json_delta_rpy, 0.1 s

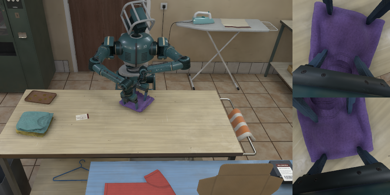R 509 -40 887, -19 13 -97, 55 83 0, 95. L 410 24 885, 19 -12 -97, -56 -83 -1, 85. Base. Camera 1992 -24 2050, -80 5 -59, 4 100 3

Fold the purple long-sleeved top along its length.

{"right": {"position": {"x": -2.8, "y": 4.2, "z": 0.0}, "rotation": {"roll": 0.0, "pitch": 0.0, "yaw": 3.4}}, "left": {"position": {"x": -6.0, "y": -2.1, "z": 0.4}, "rotation": {"roll": -0.1, "pitch": -0.1, "yaw": 3.5}}}
